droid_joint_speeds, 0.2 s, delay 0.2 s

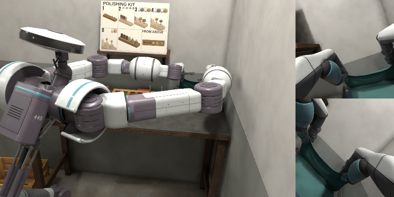R joints -49 131 78 68 106 -14 -23, 1068 -359 937, 57 7 -82, 72 45 53, 0, tips 20 49 154, 32 62 155, 6 62 155. L joints 124 -1 -90 67 17 -87 105, 993 -187 937, 58 4 -81, -71 -47 -53, 0, tips 19 -48 154, 26 -64 155, 6 -62 153. Torso joints 277. Base. Camera -582 -866 1582, 78 46 -43, 52 -85 3

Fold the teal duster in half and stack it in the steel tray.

[0.09, 0.03, -0.04, -0.03, -0.04, -0.09, 0.06, 1.00, 0.000, 0.000, 0.000, 0.000, 0.000, 0.000, 0.000, 0.000, 0.000, 0.09, 0.00, 0.00, -0.02, 0.15, 0.01, -0.07, 1.00, 0.000, 0.000, 0.000, 0.000, 0.000, 0.000, 0.000, 0.000, 0.000, 0.004, 0.000, 0.000, 0.00]
